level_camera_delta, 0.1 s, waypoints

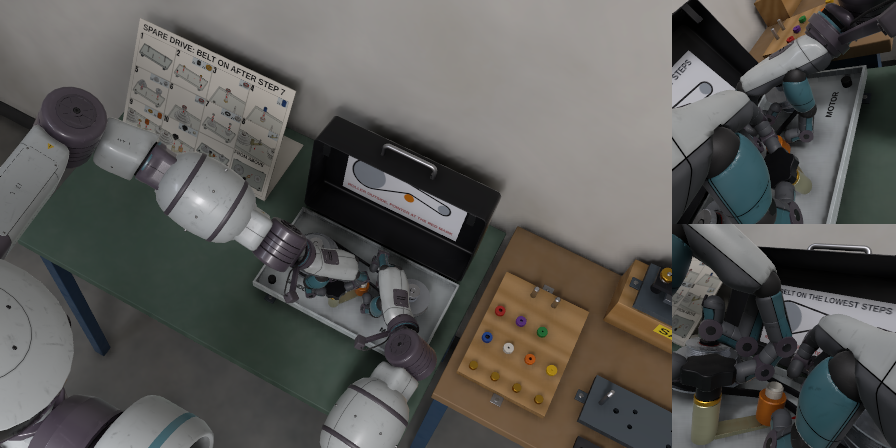R 155 1675 794, -33 80 51, 21 -47 86, 27, tips 25 25 133, 25 91 135, 9 54 93. L 75 1646 759, 0 100 0, -97 0 -25, 21, tips 24 -30 133, 26 -87 135, 9 -55 79. Base. Camera 2537, 4 87 49, 100 -5 0

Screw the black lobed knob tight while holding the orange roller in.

R499500500499500500499t501501500i500500499m501500499 L502500498499539499485t503473489i504527487m500500500 B500500500
